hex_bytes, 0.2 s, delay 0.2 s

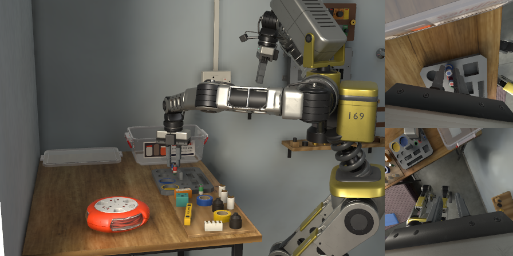R 240 272 1941, -17 99 0, 2 1 100, 30. L -61 558 1851, 0 100 0, 97 0 -25, 21. Base. Camera 594, 0 23 97, 100 -1 0

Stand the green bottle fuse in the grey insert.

800800800800800800BA761794B7788087FF7E4CF3800800800
